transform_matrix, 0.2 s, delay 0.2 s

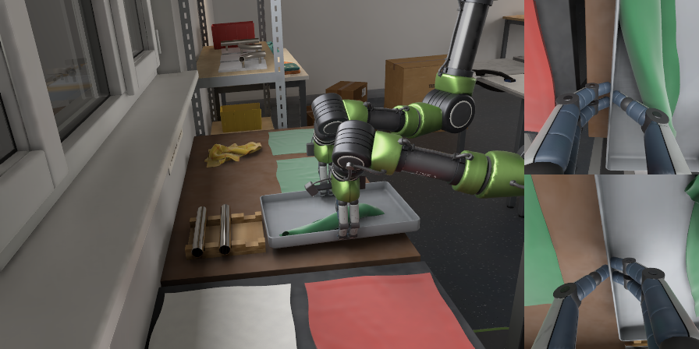R 473 -163 851, 0 0 -100, -1 100 0, 0, tips 0 -9 144, 12 5 146, -12 6 146. L 473 52 851, 0 -1 -100, 0 -100 1, 0, tips 0 7 144, 12 -8 147, -12 -7 146. Base. Camera 673 917 1370, -3 -92 -39, -100 6 -7
right matrix: -1.000 -0.007 -0.002 0.473 -0.007 1.000 0.003 -0.163 0.002 0.003 -1.000 0.851; gripper: 0.000; thumb: 0.000 -0.009 0.144; index: 0.012 0.005 0.146; middle: -0.012 0.006 0.146
left matrix: 1.000 -0.001 0.004 0.473 -0.001 -1.000 -0.006 0.052 0.004 0.006 -1.000 0.851; gripper: 0.000; thumb: 0.000 0.007 0.144; index: 0.012 -0.008 0.147; middle: -0.012 -0.007 0.146
base: 0.000 0.000 0.000

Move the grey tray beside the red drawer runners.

right matrix: -1.000 -0.008 0.000 0.472 -0.008 1.000 0.001 -0.163 0.000 0.001 -1.000 0.837; thumb: 0.000 0.010 0.134; index: 0.012 -0.013 0.136; middle: -0.012 -0.010 0.138
left matrix: 1.000 0.001 0.004 0.473 0.001 -1.000 -0.009 0.052 0.004 0.009 -1.000 0.837; gripper: 0.001; thumb: 0.000 -0.013 0.132; index: 0.012 0.007 0.140; middle: -0.012 0.010 0.137
